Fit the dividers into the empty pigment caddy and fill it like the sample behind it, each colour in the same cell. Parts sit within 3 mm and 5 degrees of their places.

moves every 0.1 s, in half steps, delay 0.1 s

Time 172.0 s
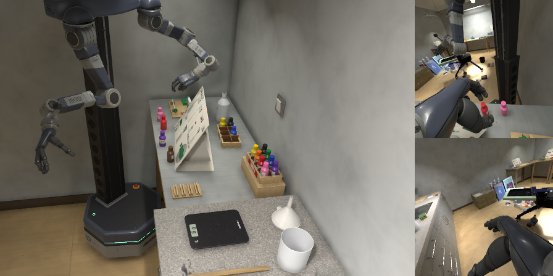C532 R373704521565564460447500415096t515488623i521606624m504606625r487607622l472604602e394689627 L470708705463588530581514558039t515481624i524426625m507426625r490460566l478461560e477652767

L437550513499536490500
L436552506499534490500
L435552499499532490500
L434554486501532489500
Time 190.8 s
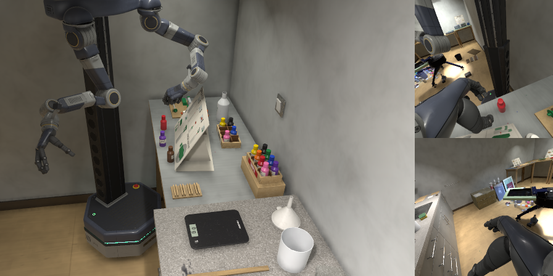C532 R373704521565564460447500415096t515488623i521606624m504606625r487607622l472604602e394689627 L465716677492593536598501520039t515480624i524426625m507426625r490460566l479461560e496654736

L438564523496532498500
L455548518497526500500
L471528512499518498500
L484514506499508498500
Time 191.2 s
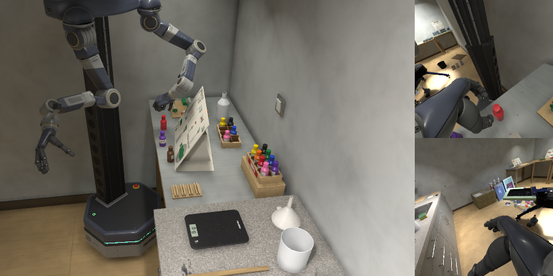C532 R373704520565564460447500415096t515488623i521606624m504606625r487607622l472604602e394689627 L454728681500594535600500499039t515480624i524426625m507426625r490460566l479461560e493660732

L493508504
hold
L497500503
hold
hold
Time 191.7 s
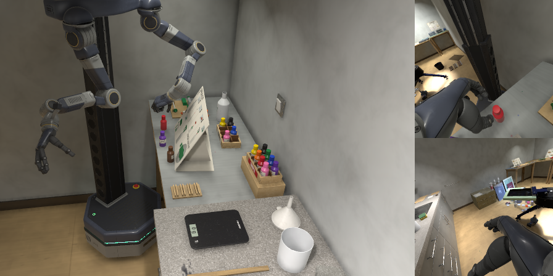C532 R373704520565564460447500415096t515488623i521606624m504606625r487607622l472604602e394689627 L452730682501594534600500497039t515480624i524426625m507426625r490460566l479461560e493661731

hold
L499518508t500499500
L500538518t501494500i499502500m499503500r500500499l500500499
L500548521t500497500i500503500r500500501l501500500
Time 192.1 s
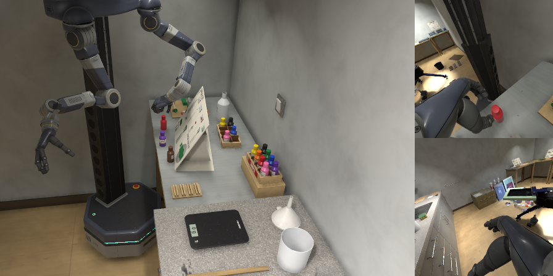C532 R373704520565564460447500415096t515488623i521606624m504606625r487607622l472604602e394689627 L452733683501594534600500497039t515480624i524426625m507426625r490460566l479461560e492661731

L499548520t500497500i500501500m500502500r500499500
L499540517t500493499i500504500m500504499r500499498l500499499e494508500
L499530514500502500500t500499500i500501500m500501500r500499500l500499500
L499516508t500495499i500503499m500503499r500500499l500500499
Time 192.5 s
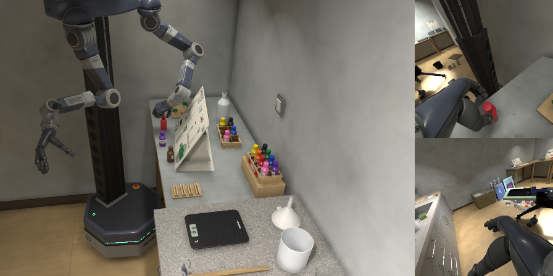C532 R373704521565564460447500415096t515488623i521606624m504606625r487607622l472604602e394689627 L452741686501594534600500497032t515475624i524428625m506429625r490459565l479461559e490664733

Lt500504501i500500501m500499501r500501501l500501501
Li500500501r500501501
Lt500499501i500502501m500503501l500500501
Lt500496500i500507500m500505500
Lt500495500m500506500
